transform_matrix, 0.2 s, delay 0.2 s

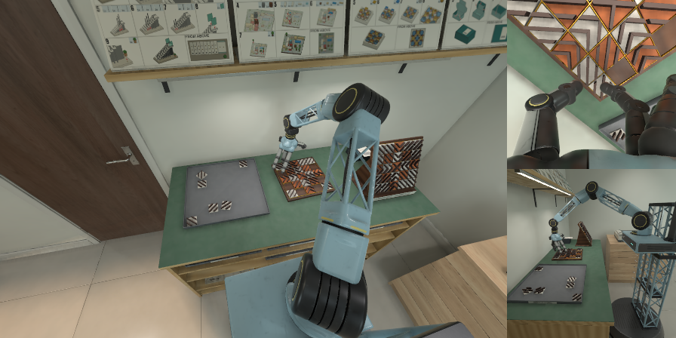R 808 -234 86, 0 0 -100, -71 70 0, 31, tips 0 -28 176, 30 125 157, 0 26 178, -30 126 156. Base. Head -14 47. Camera 17 183 921, 66 -17 -73, -24 -97 0
matrix: -0.701 -0.713 0.005 0.808 -0.713 0.701 0.002 -0.234 -0.004 -0.002 -1.000 0.086; gripper: 0.031; thumb: 0.000 -0.028 0.176; index: 0.030 0.125 0.157; middle: 0.000 0.026 0.178; ring: -0.030 0.126 0.156
base: 0.000 0.000 0.000
head: -0.247 0.821

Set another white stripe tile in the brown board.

matrix: -0.719 -0.695 0.002 0.837 -0.695 0.719 0.003 -0.149 -0.003 0.001 -1.000 0.100; gripper: 0.030; index: 0.030 0.125 0.156; ring: -0.030 0.124 0.156
